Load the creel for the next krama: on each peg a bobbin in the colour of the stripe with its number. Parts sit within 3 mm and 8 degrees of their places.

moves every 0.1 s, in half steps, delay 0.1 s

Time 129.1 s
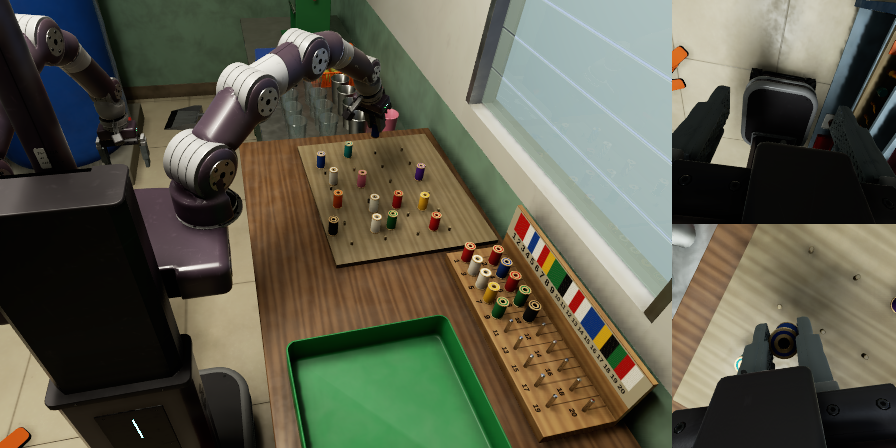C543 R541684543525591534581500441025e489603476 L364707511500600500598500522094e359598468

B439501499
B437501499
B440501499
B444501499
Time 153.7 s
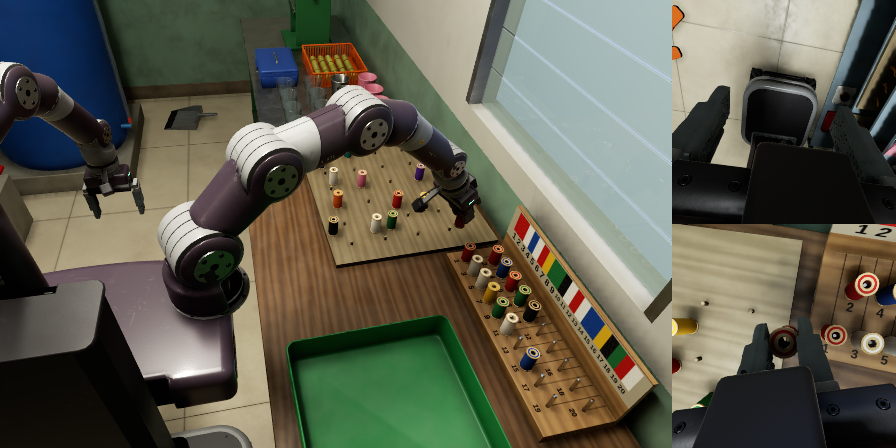C543 R589685452543587526551501414025e514597408 L373707471500600500598500522094e368598424

R546500403498520499500
R547502401500520500500
R549502401501520498500
R549500401499520498500
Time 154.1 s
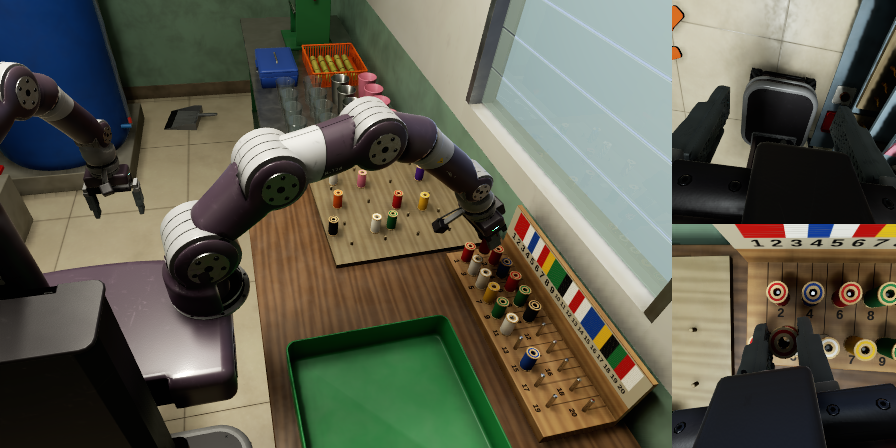C543 R599685431546587519538501407025e519597398 L373707471500600500598500522094e368598424

R547500401498520499500
R546500403500520500500
R548500403500520500500
R546502405498520499500
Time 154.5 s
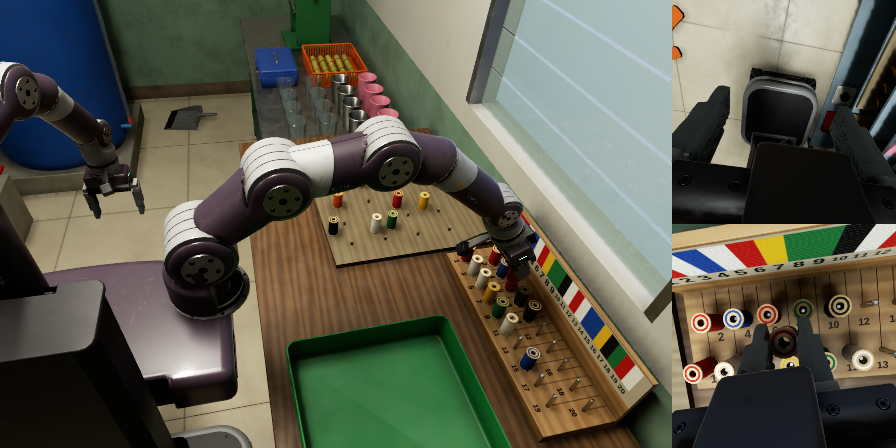C543 R611685407548587511522501402025e524600389 L373707471500600500598500522094e368598424

R541510414499518498500
R537516421501516498500
R528516441500512500500
R518508461
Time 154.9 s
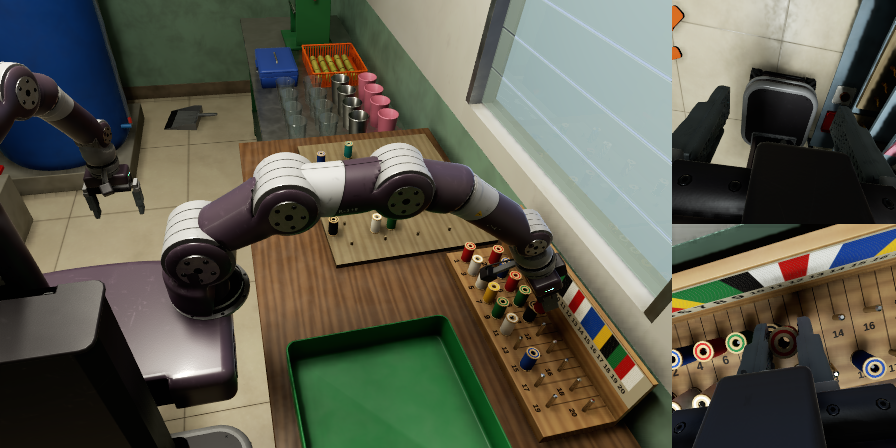C543 R619688393549587506512501401025e529607382 L373707471500600500598500522094e368598424

R508504479499504498500
hold
R498500499500500500500
hold
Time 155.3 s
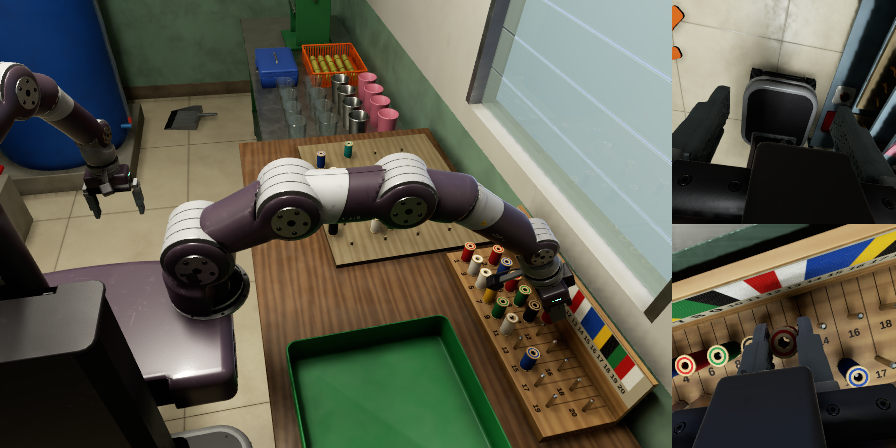C543 R620688391549587505511500401025e529608381 L373707471500600500598500522094e368598424

hold
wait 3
R498498501
hold
hold
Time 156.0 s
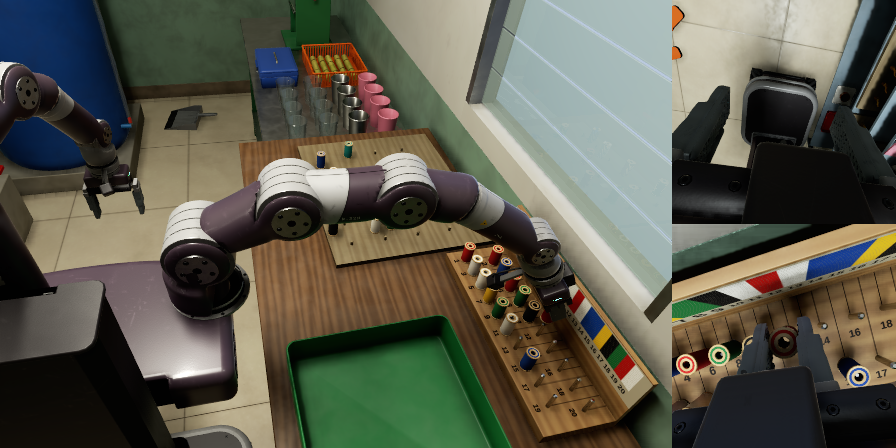C543 R620688391549587505511500401025e529608381 L373707471500600500598500522094e368598424

hold
R499508498
R501516498
R501518498
R498518499
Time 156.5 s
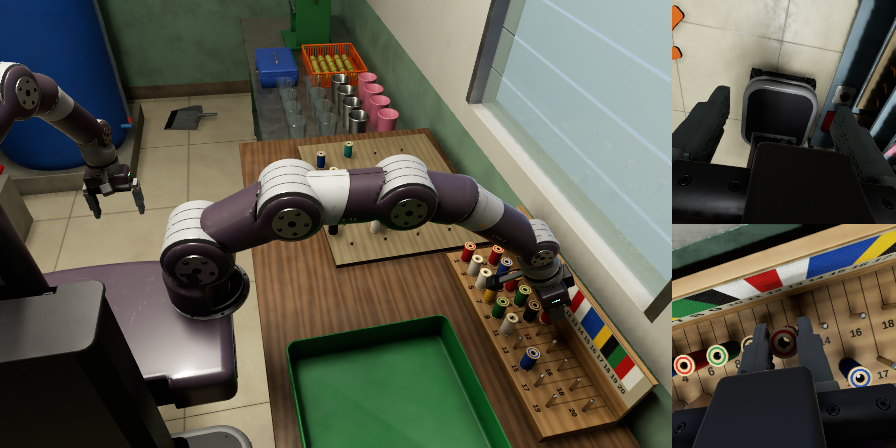C543 R620690391549587505511500401025e530610381 L373707471500600500598500522094e368598424

R496518499
R498518499
R498526499
R499532498
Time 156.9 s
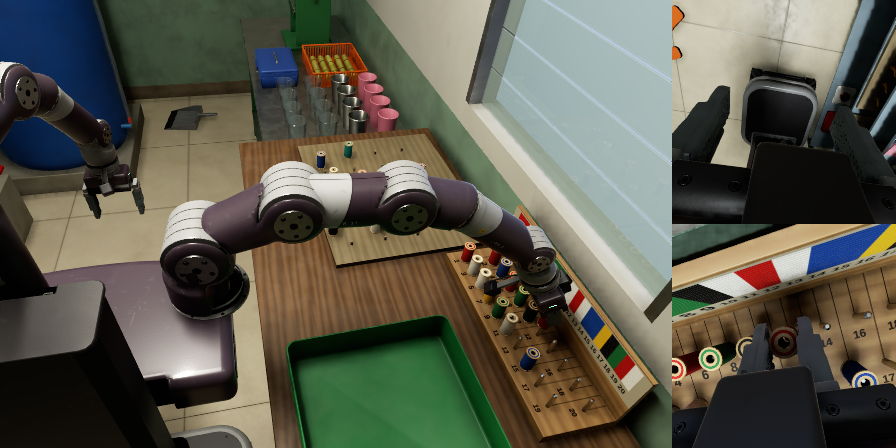C543 R620694391549587505511500401025e530613381 L373707471500600500598500522094e368598424

R499532498
R498530499
R498520499
R498514499
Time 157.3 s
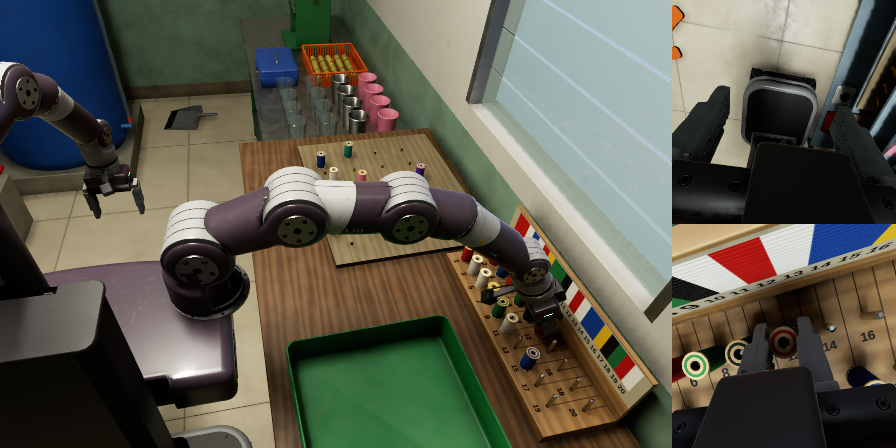C543 R620701391549587505511500401025e531617381 L373707471500600500598500522094e368598424

hold
hold
hold
R498500499500500500510
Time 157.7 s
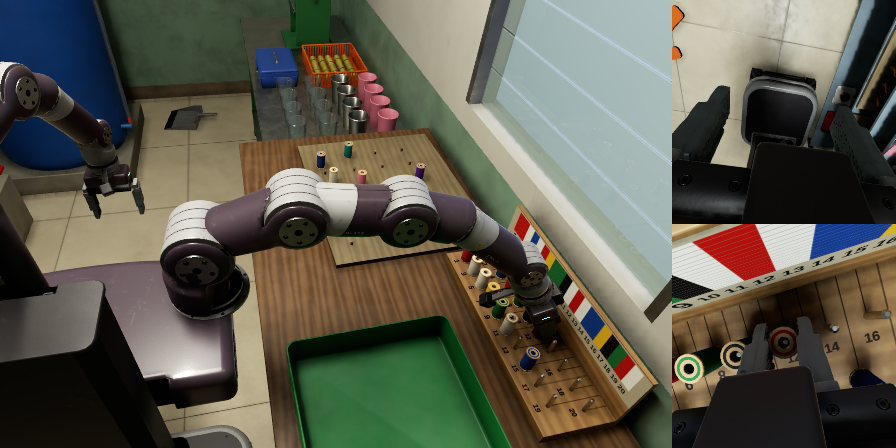C543 R620702391549587505511500401025e531618381 L373707471500600500598500522094e368598424

R498500499500500500504
hold
hold
R499494498
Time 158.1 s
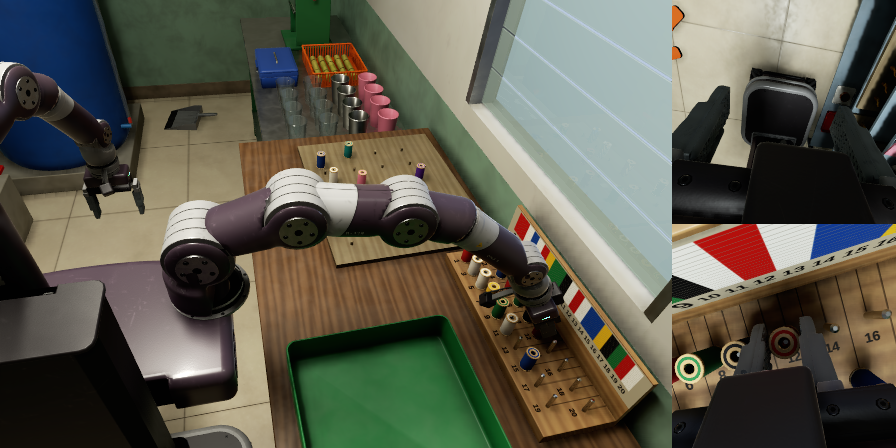C543 R620702391549587505511500401029e531618381 L373707471500600500598500522094e368598424

R499484498
R499470498
R498460499
R492454506
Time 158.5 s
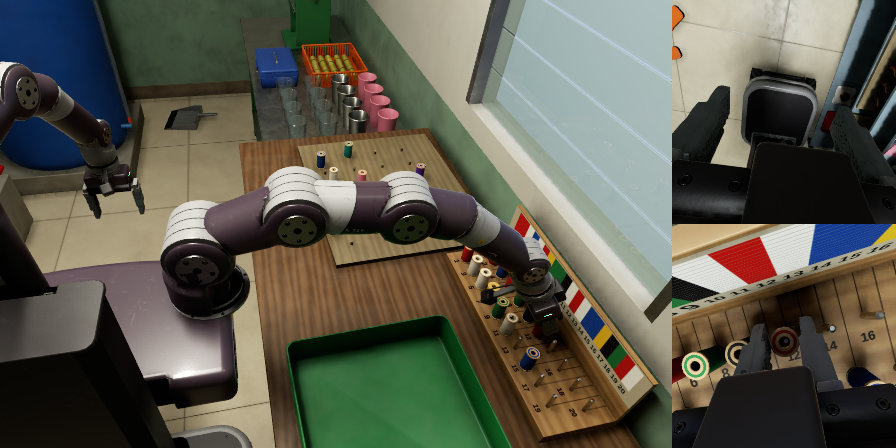C543 R620696391550587505511500401029e531614381 L373707471500600500598500522094e368598424

R478456519500496500500
R459468539499492502505
R437484560499488502500
R423494573499484504500
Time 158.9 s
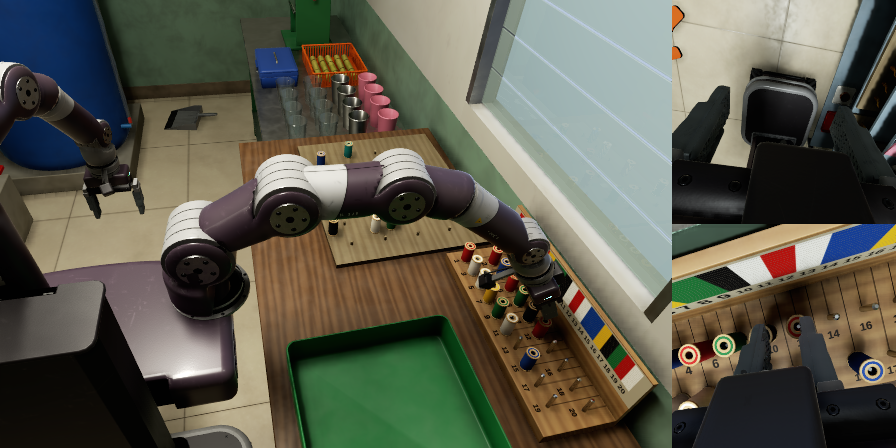C543 R614689397549587507515500401034e526602385 L373707471500600500598500522094e368598424

R418498578499482504500
R418502578500482506500
R417502580500480506500
R418502578498480508500
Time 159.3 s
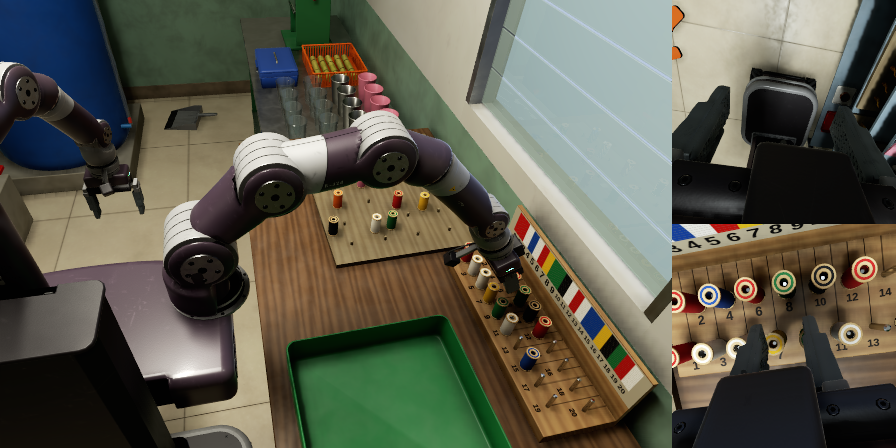C543 R594689416545588514529500404034e518594392 L373707471500600500598500522094e368598424

R417502580498478508500
R417502580498478508500
R417502580498478508500
R417502580498476508500
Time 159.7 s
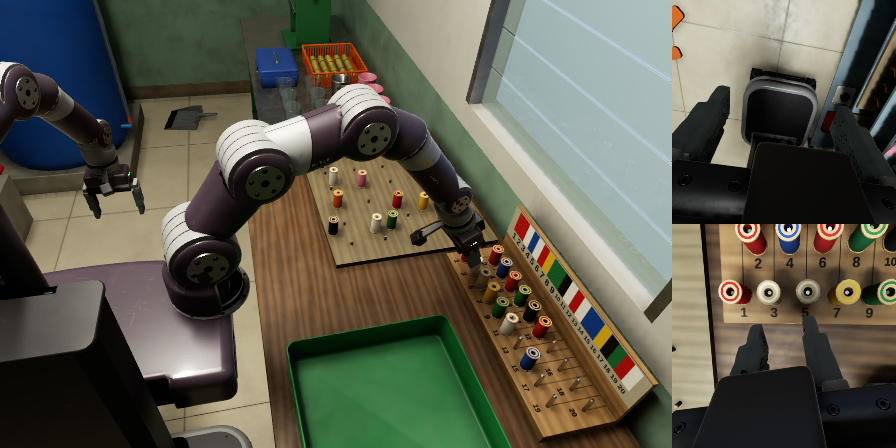C543 R579689431539590518542500409034e511589401 L373707471500600500598500522094e368598424

R418500578498476508500
R417502580496476507500
R417504580497474505500
R418510578498474506500
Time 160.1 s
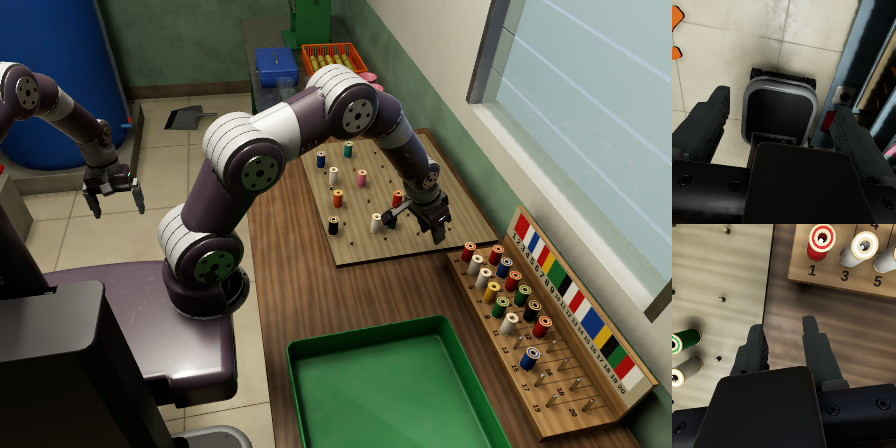C543 R562689448531593521557499418034e503586409 L373707471500600500598500522094e368598424

R418520578498474506500
R422526575499476504500
R428526568499478502500
R442518557499480502500
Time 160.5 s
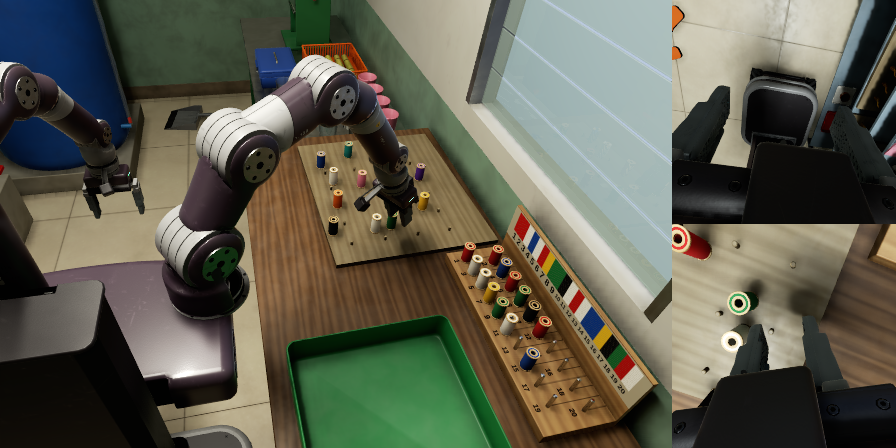C543 R545693464525594525571500430034e497589418 L373707471500600500598500522094e368598424

R456512542499484502500
R473506526
R487502511502496501500
hold
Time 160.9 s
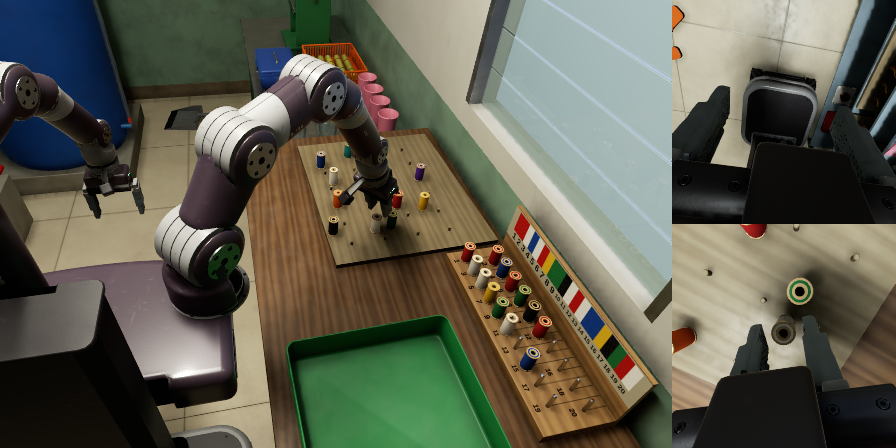C543 R537695472522594526577500436034e495590421 L373707471500600500598500522094e368598424

hold
R501500498
R501506496
R500516494
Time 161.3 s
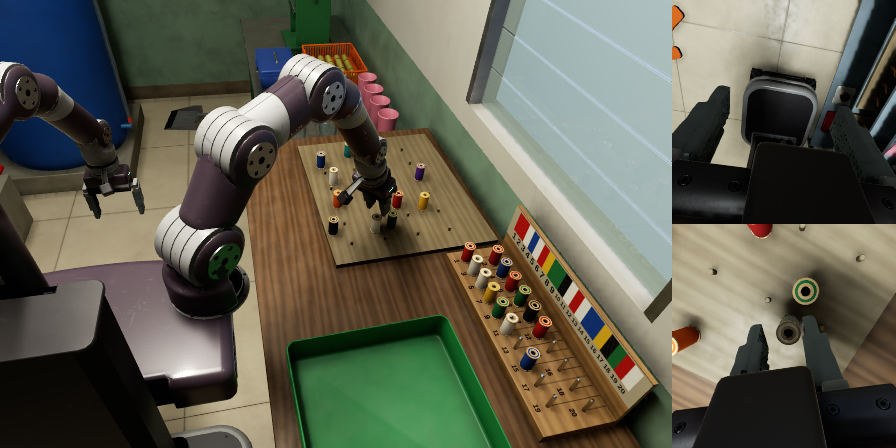C543 R537696472521594527577500437034e495590421 L373707471500600500598500522094e368598424

R498528493500502500500
R499538498
R498538499
R499530498
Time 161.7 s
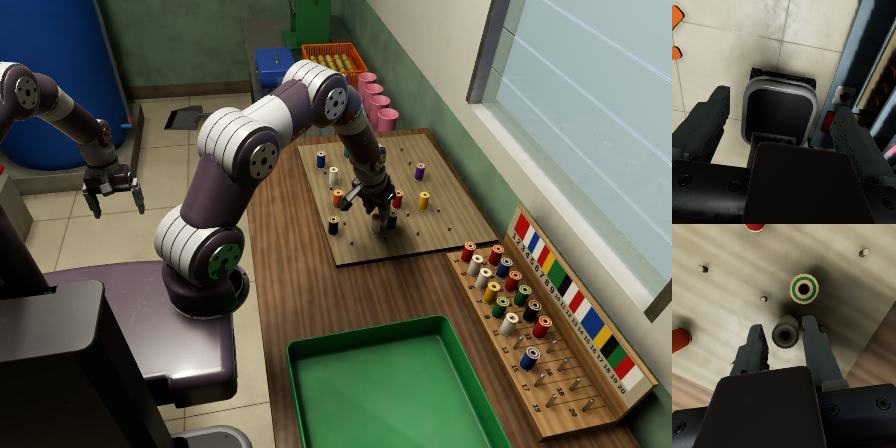C543 R537702472522594526577500436034e496595423 L373707471500600500598500522094e368598424

R499518498
R499510498
R499506498
hold
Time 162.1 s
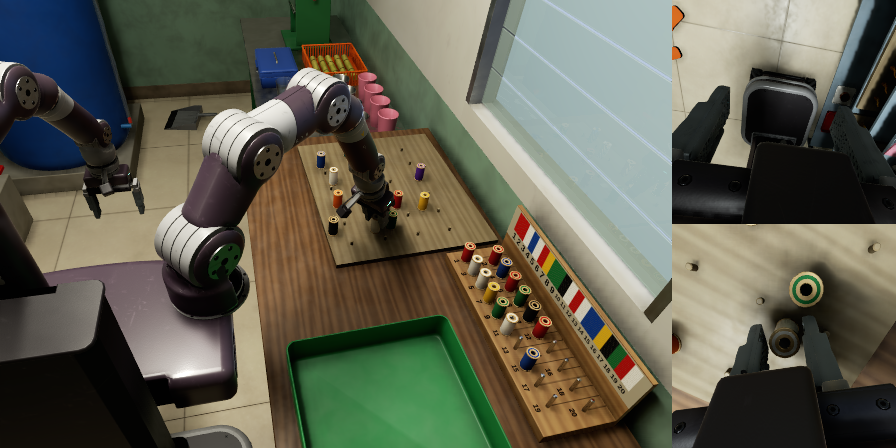C543 R537706472522594526577500436034e497597424 L373707471500600500598500522094e368598424

hold
R499498498500500500487
hold
hold
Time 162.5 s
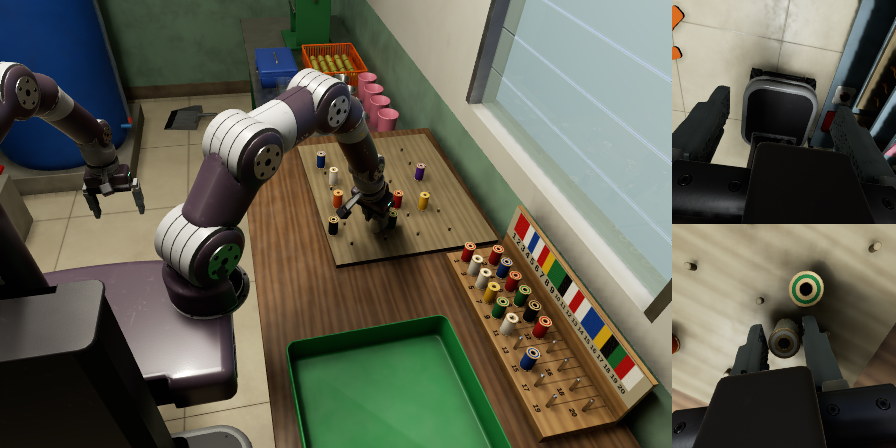C543 R537705472522594526577500436025e497597424 L373707471500600500598500522094e368598424

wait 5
R501502498
hold
hold
R499490498
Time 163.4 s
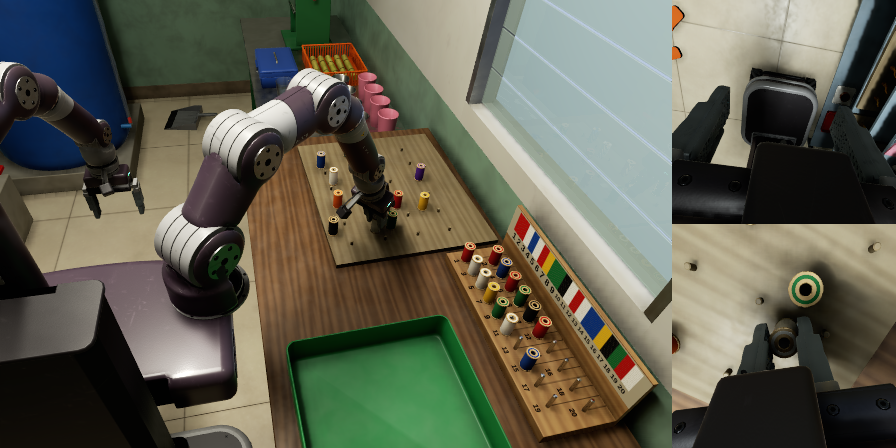C543 R537706472522594526577500436025e497597424 L373707471500600500598500522094e368598424

R499478498
R501462498
R501450496
R505438489500502500500
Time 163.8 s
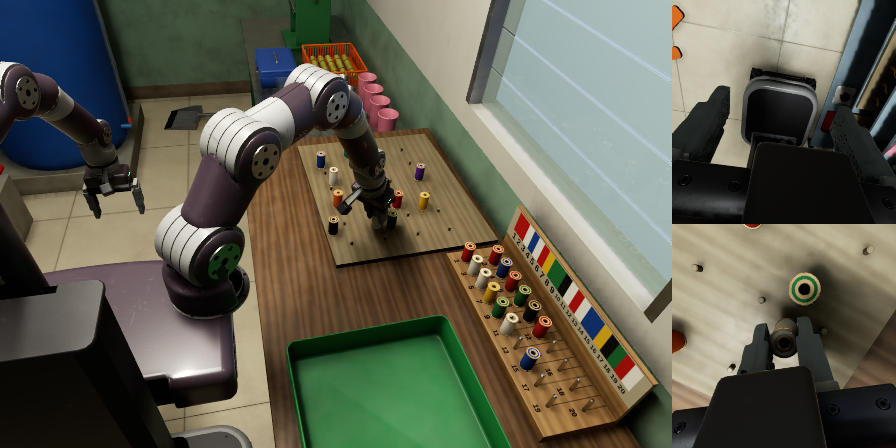C543 R537698472522594526577500436025e495591421 L373707471500600500598500522094e368598424

R513432481500504500500
R530442458500512500500
R548460436500518500500
R558482420500522500500
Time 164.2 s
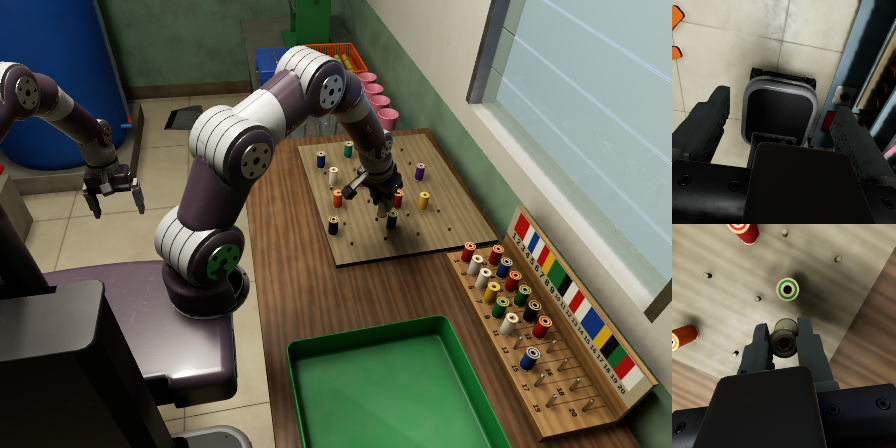C543 R541687465523594525573500432025e495583414 L373707471500600500598500522094e368598424

R567494410498526499500
R568502406498526499500
R568502408500526500500
R568502406500528500500
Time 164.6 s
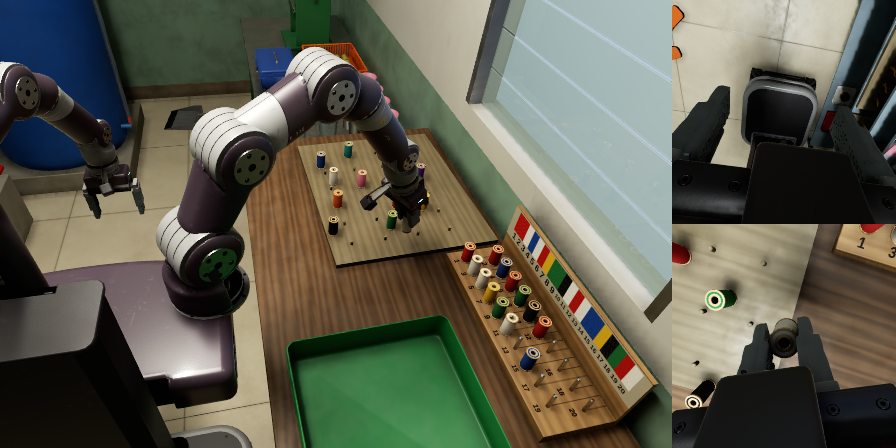C543 R556685447527594521560501420025e502582405 L373707471500600500598500522094e368598424

R568500408498526499500
R568502408499526498500
R568502408499526498500
R568500406498526499500
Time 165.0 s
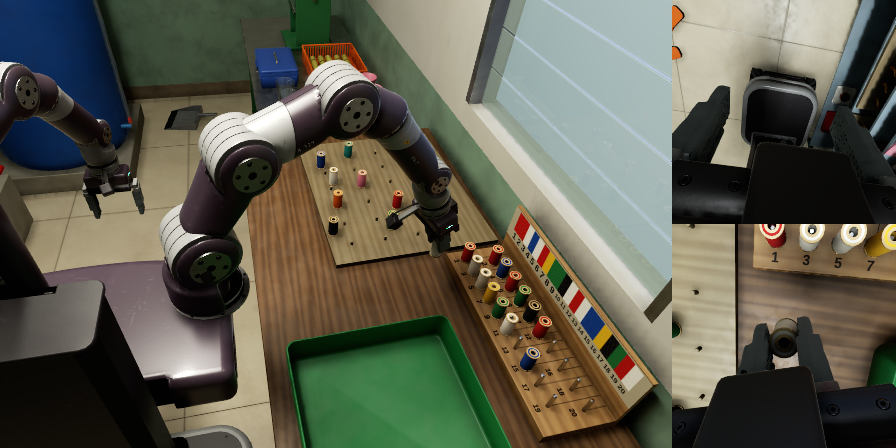C543 R572685425531594514541501409025e508584396 L373707471500600500598500522094e368598424

R568502406498524499500
R568502408501524498500
R568502408501524498500
R568502406498522499500
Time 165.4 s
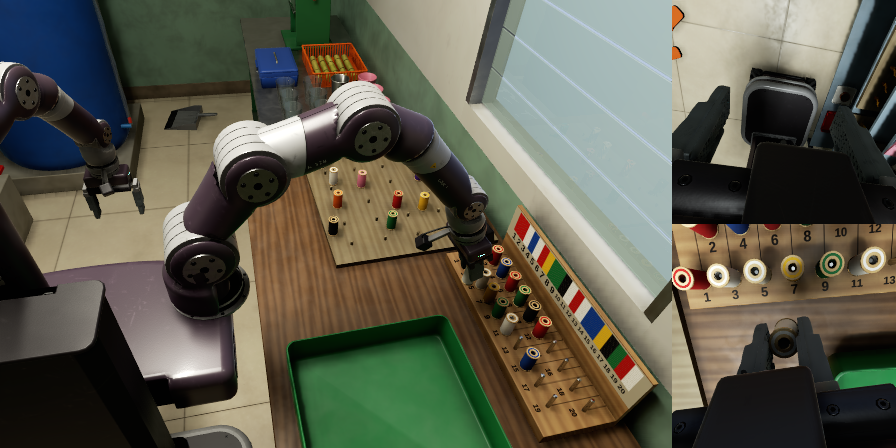C543 R585685408533594510526501403025e516588387 L373707471500600500598500522094e368598424

R567504410498520499500
R564510415499520498500
R555518425499518498500
R542516441499512498500
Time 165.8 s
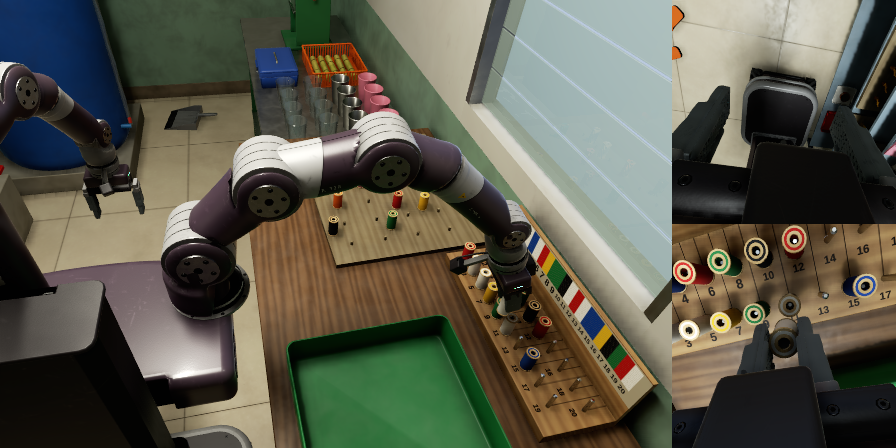C543 R601687388533594504510500400025e523596380 L373707471500600500598500522094e368598424

R530510458501508498500
R514504479
hold
hold
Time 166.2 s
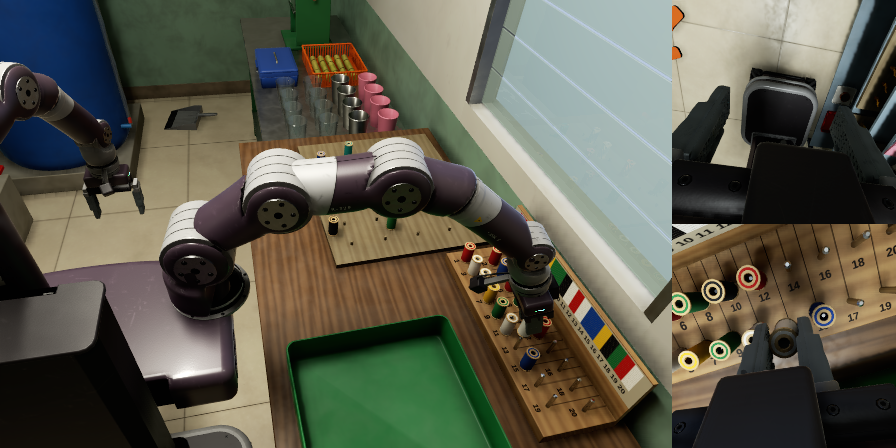C543 R605688382534594503506501400025e526599377 L373707471500600500598500522094e368598424

hold
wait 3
R498502499
hold
hold
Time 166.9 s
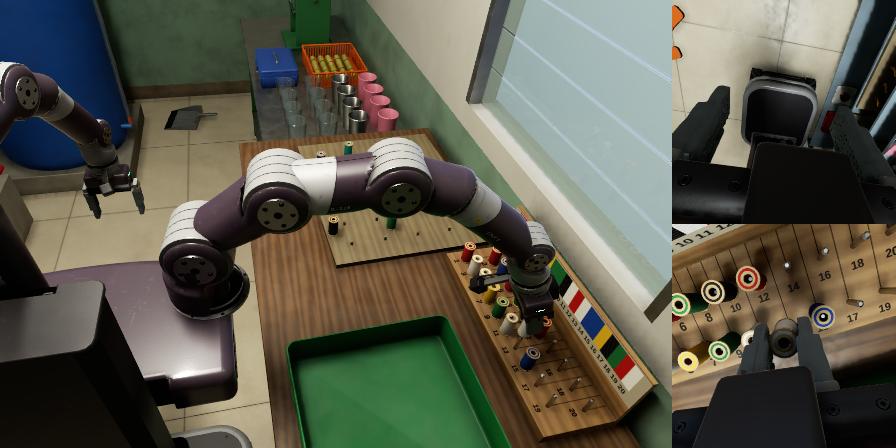C543 R605688382534594503506500400025e526599377 L373707471500600500598500522094e368598424

hold
R498506499
R498512499
R498516499
R498516499
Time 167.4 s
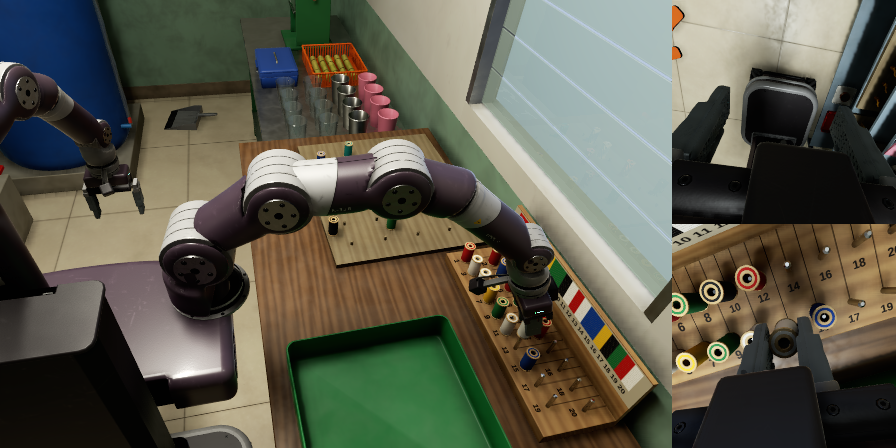C543 R605690383534594503506500400025e526601377 L373707471500600500598500522094e368598424

R498518499
R499520498
R498528499
R500532500
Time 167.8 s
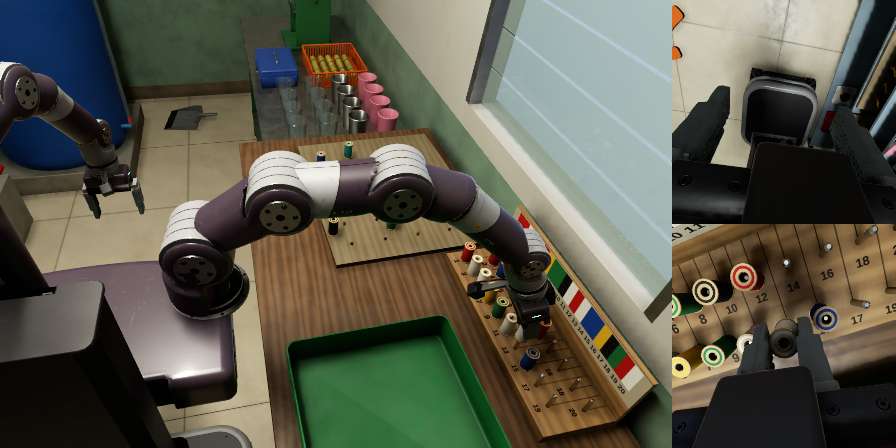C543 R605694382534594503506500400025e527603377 L373707471500600500598500522094e368598424

R498532499
R498530499
R498522499
R498516499
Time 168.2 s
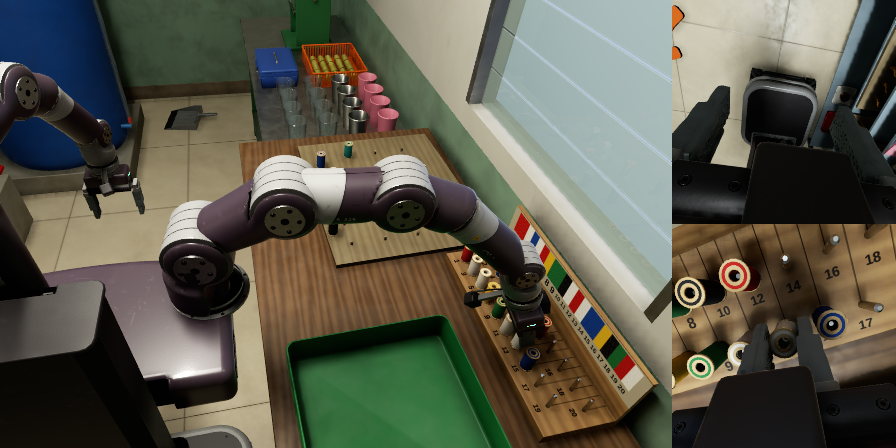C543 R605701383534594502506500400025e528608377 L373707471500600500598500522094e368598424

hold
hold
hold
R498500499500500500510
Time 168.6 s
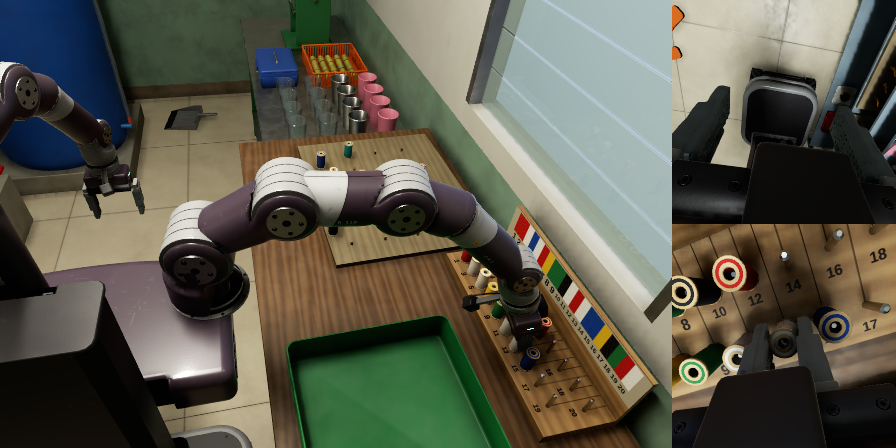C543 R605702383534594503506500400025e529608377 L373707471500600500598500522094e368598424

R498500499500500500505
hold
hold
R499494498
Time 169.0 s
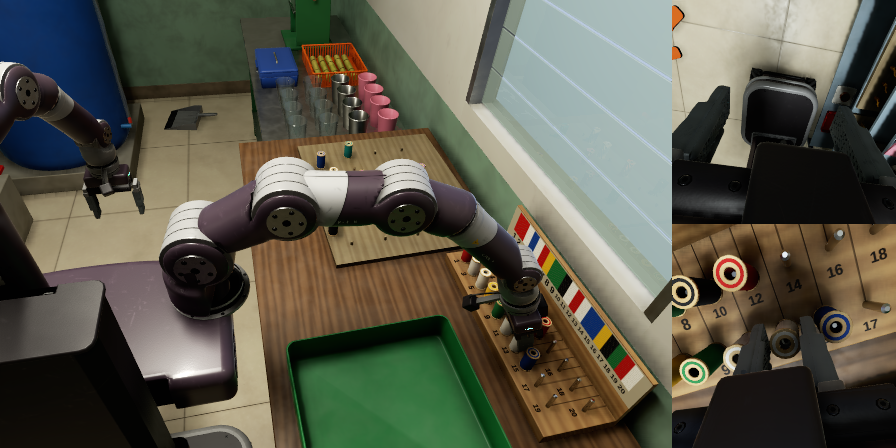C543 R605702383534594502506500400030e529608378 L373707471500600500598500522094e368598424

R499484498
R498472499
R498460499
R492454508
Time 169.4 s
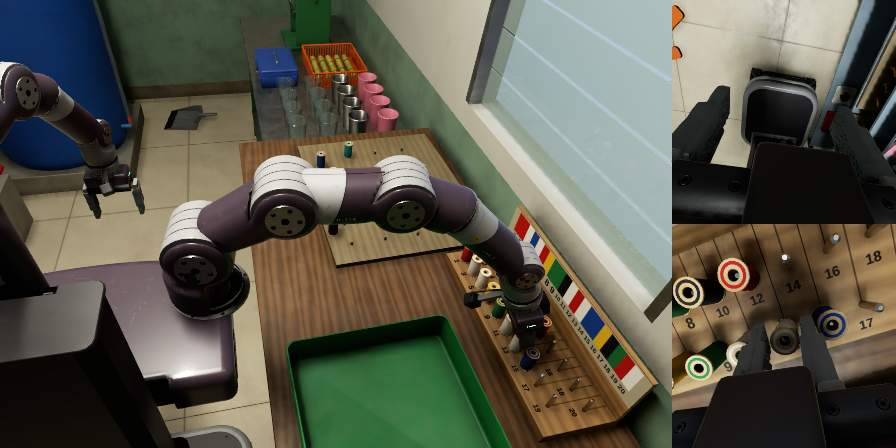C543 R605696383534594502506500400030e527604377 L373707471500600500598500522094e368598424

R484456523500496500500
R467468547500490500504
R450484572500484500500
R440494588500480500500
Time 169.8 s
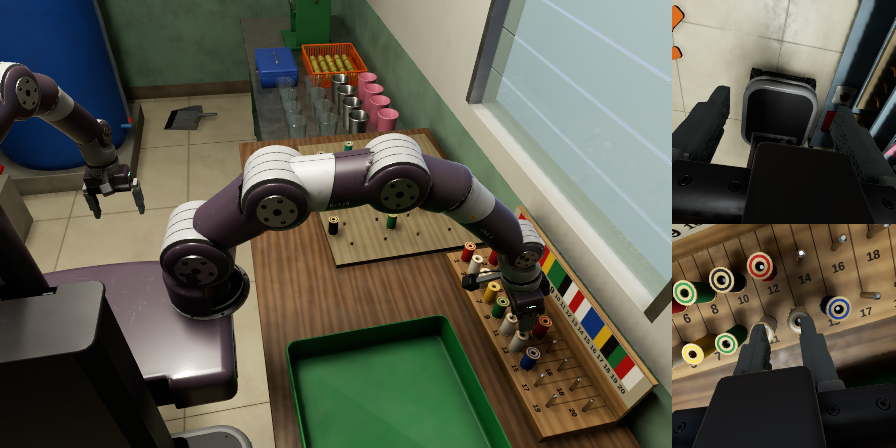C543 R600689390534594504511500401030e522595382 L373707471500600500598500522094e368598424

R436500593500478500500
R436502593501478498500
R436502593501478498500
R436500593502476499500
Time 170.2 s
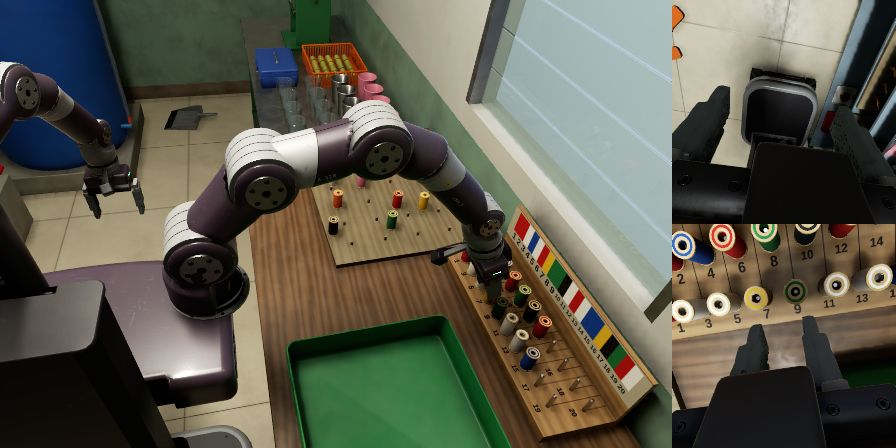C543 R586689410535593509527499404034e515589392 L373707471500600500598500522094e368598424

R436500593502476499500
R436502595503476497500
R438500595503474497500
R436500593502474499500
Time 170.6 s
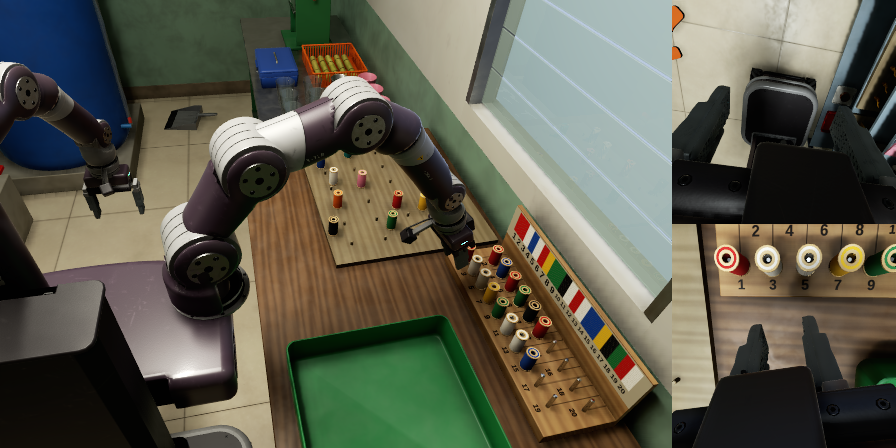C543 R573689430535592516543499410034e508586401 L373707471500600500598500522094e368598424

R436502595502474499500
R435502597503474497500
R435500597505474497500
R436500595505474497500
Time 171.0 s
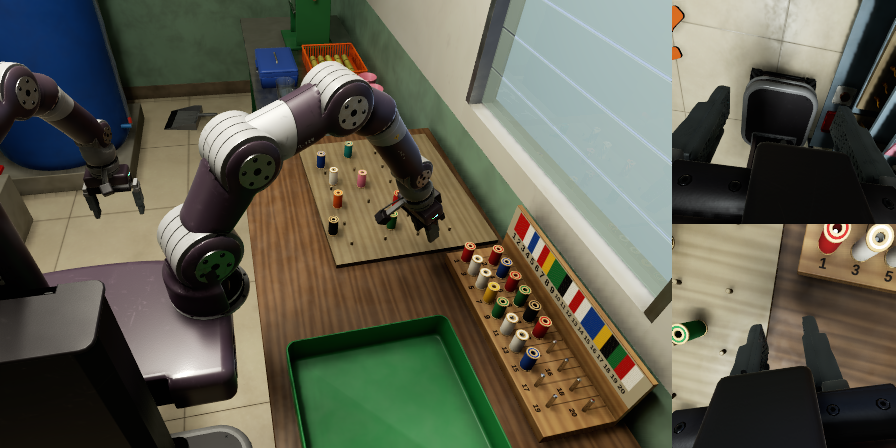C543 R559689451533592523560499420034e502586410 L373707471500600500598500522094e368598424

R436500595505474497500
R435500597505474497500
R435500597505476497500
R436502595505476497500
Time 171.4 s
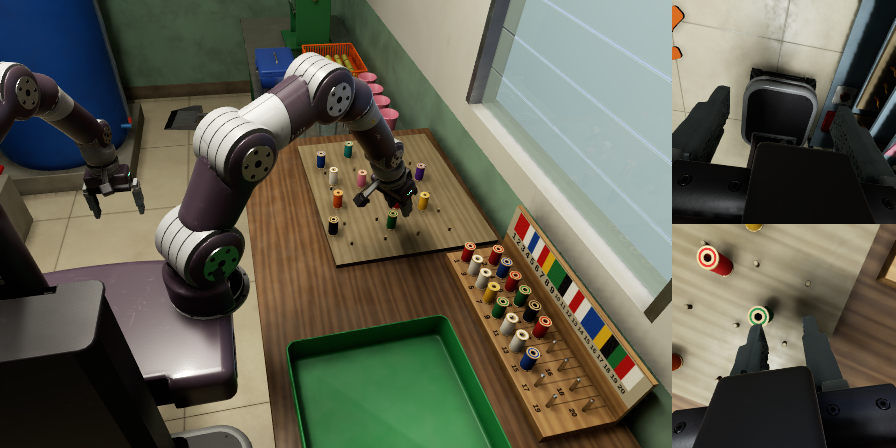C543 R546689471530590532573500432034e495588418 L373707471500600500598500522094e368598424

R435500597505476497500
R436500595504478499500
R434500594504478499500
R434500594505478497500
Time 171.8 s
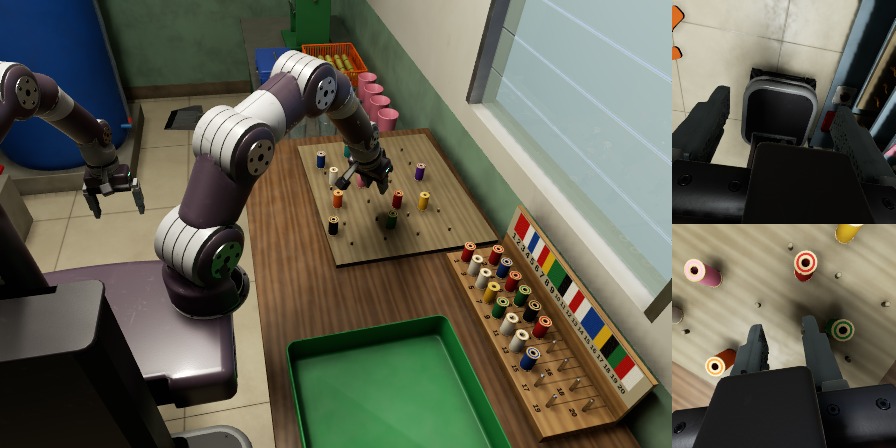C543 R532689492525589538584500445034e489592428 L373707471500600500598500522094e368598424

R436500593505478497500
R436502595504480499500
R436502595504482501500
R436508593504482499500
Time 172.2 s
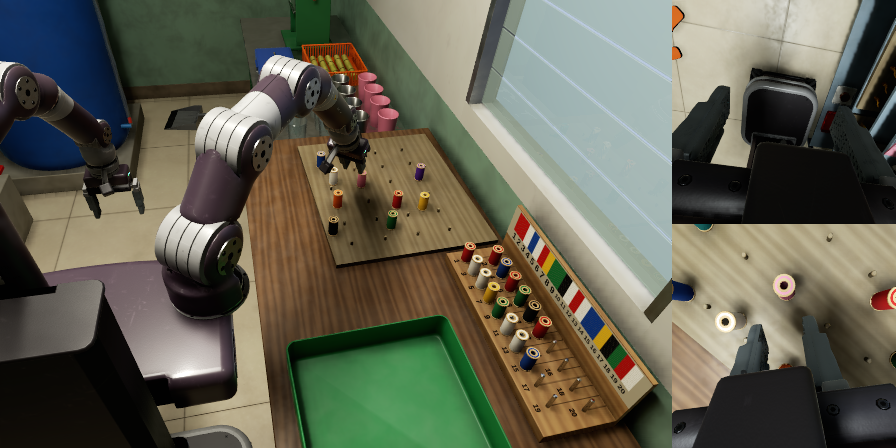C543 R516689515520588544592500460034e483599437 L373707471500600500598500522094e368598424

R437518591504482499500
R438526587504484501500
R443526582504486501500
R454518566502488499500
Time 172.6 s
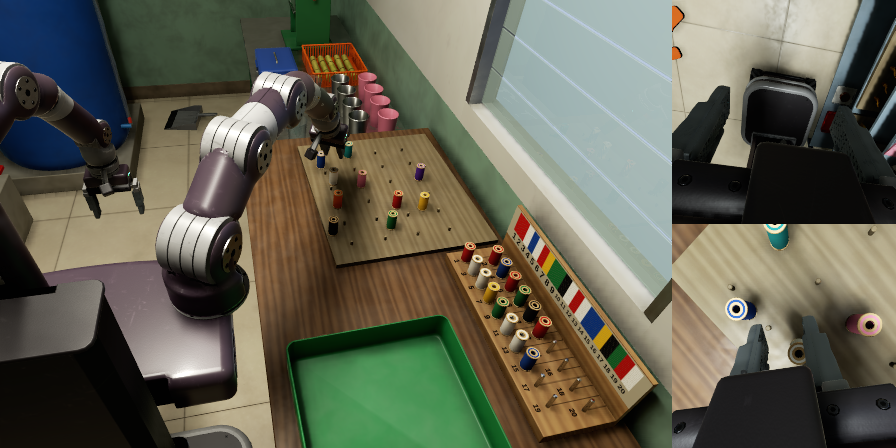C543 R504693533514587547596500471034e477614446 L373707471500600500598500522094e368598424

R466510549502490499500
R480504530
R491502512
hold
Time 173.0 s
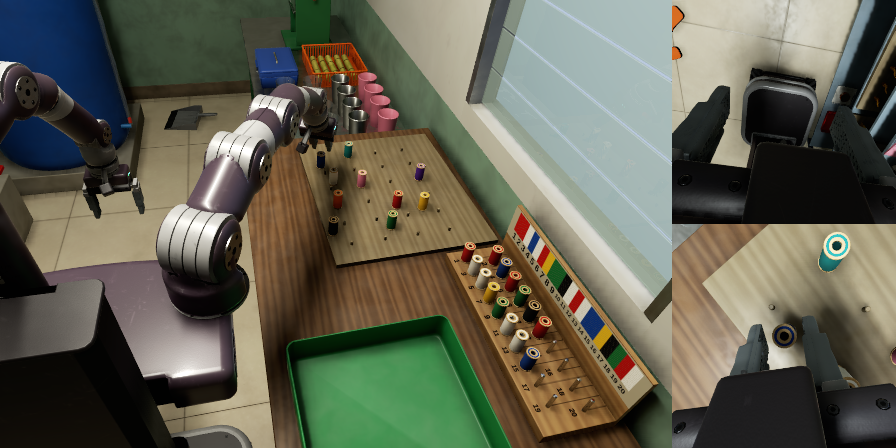C543 R499695541513587548597500475034e475623449 L373707471500600500598500522094e368598424

hold
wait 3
R501500496
hold
hold
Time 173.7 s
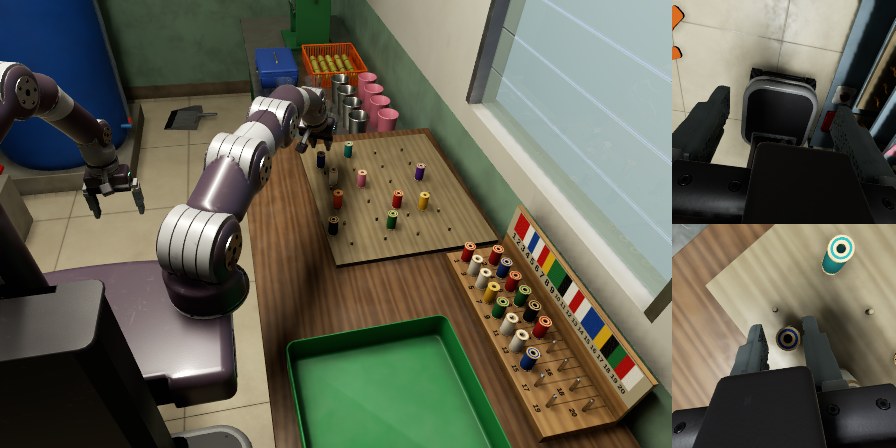C543 R499695541513587548597500475034e475623449 L373707471500600500598500522094e368598424

hold
R499512498
R499524496
R499534496
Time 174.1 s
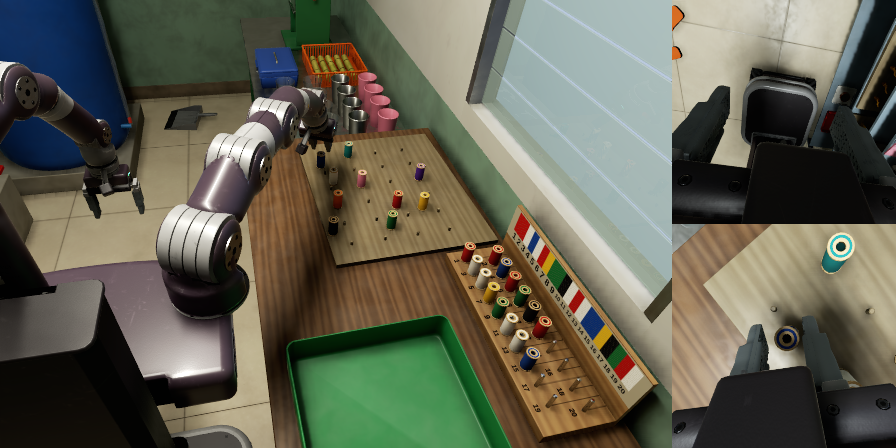C543 R499698540513587548597500475034e475625449 L373707471500600500598500522094e368598424

R501538498
R499536498
R499524498
R499514498
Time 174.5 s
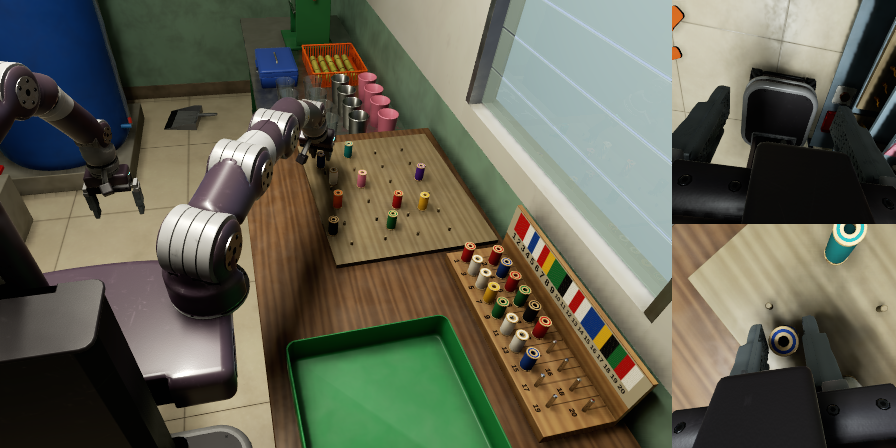C543 R499704540513587548597500475034e475630450 L373707471500600500598500522094e368598424

R501508498
hold
hold
R499500498500500500488
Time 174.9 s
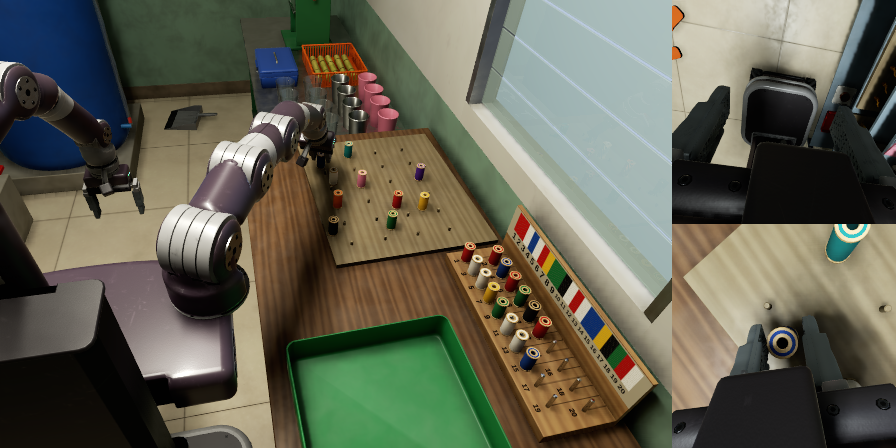C543 R499705540513587548597500475034e475632450 L373707471500600500598500522094e368598424

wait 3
R499500498500500500497
hold
hold
R499490498
R499478498
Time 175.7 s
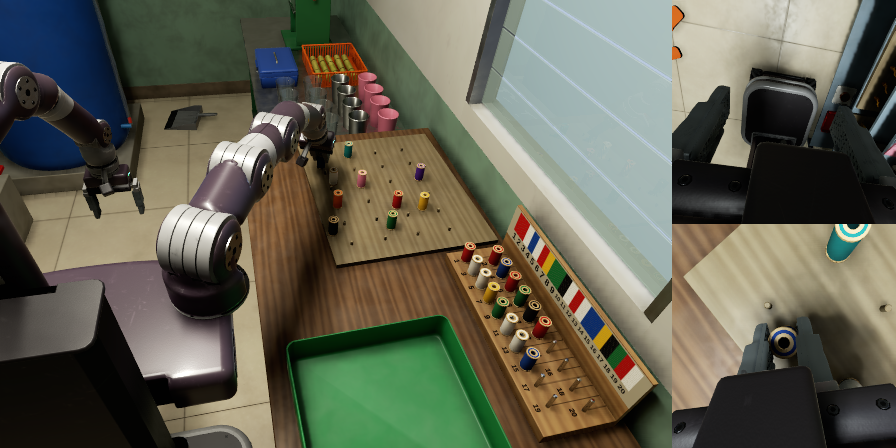C543 R499705540513587548597500475025e475631450 L373707471500600500598500522094e368598424

R501462498
R501450496
R504434491
R514428479500504500500
